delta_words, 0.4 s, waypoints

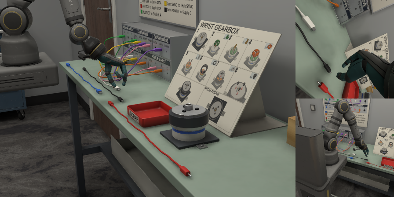R -113 357 1341, 17 93 -34, 93 -4 36, 11, tips 13 22 104, 13 56 105, 6 37 62. Base. Camera 1224, -1 30 96, 100 4 0

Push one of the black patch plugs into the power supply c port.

R left 3 down 39 away 7 ccw 1t500500500i500500500m500500500 B500500500
